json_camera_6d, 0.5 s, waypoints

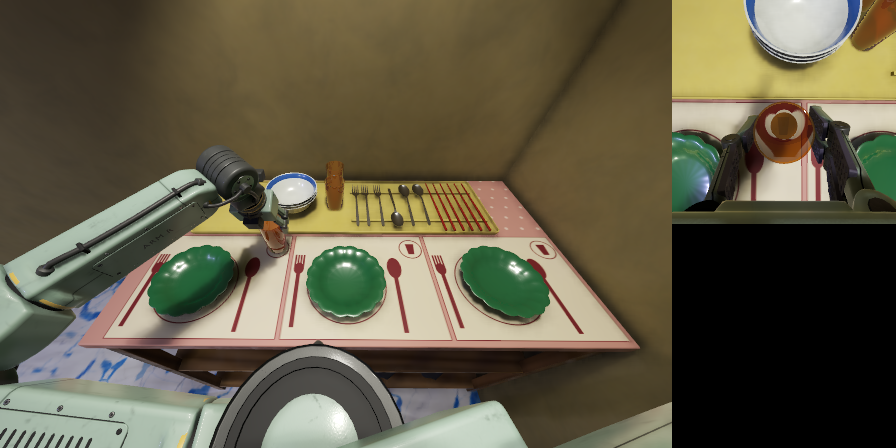R -171 0 591, 0 33 95, 100 0 0, 62. Base. Head -14 47. Camera 534, 0 -68 -73
{"arm": {"position": [-0.171, 0.000, 0.591], "rotation": [0.001, -0.945, 0.327, 1.000, -0.001, -0.005], "gripper": 0.062}, "base": [0.000, 0.000, 0.000], "head": [-0.245, 0.821]}

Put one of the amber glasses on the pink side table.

{"arm": {"position": [-0.171, 0.006, 0.597], "rotation": [0.000, -0.944, 0.329, 1.000, -0.001, -0.003], "gripper": 0.080}, "base": [0.000, 0.000, 0.000], "head": [-0.246, 0.821]}
